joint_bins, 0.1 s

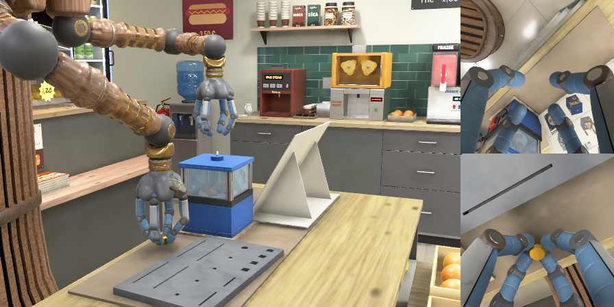R joints 52 81 -124 116 65 -65 -105, 528 -231 40, 0 0 -100, -100 4 0, 20, tips 0 -19 178, 19 1 178, -2 21 179, -21 -1 178. L joints 58 86 -96 120 84 -86 -44, 585 253 259, 0 0 -100, 28 96 0, 56, tips 0 38 179, 38 0 179, 0 -38 179, -38 0 179. Torso joints 510. Base. Camera 890 -1460 493, -14 97 -18, 99 14 -1

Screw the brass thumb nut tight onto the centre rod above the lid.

129 133 133 133 133 125 129 7 128 128 128 128 128 128 128 128 128 128 128 128 128 128 128 128 128 128 128 73 128 128 128 128 128 128 128 128 128 128 128 128 128 128 128 128
